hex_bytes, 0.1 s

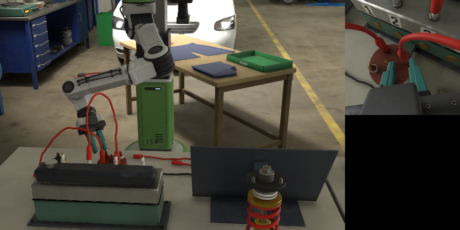R -271 659 1375, 37 72 -59, -85 0 -53, 25. Base. Camera 1578, 0 36 93, 100 1 0

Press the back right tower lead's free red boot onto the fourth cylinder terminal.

77F8247277F97AA7D49E4800800800
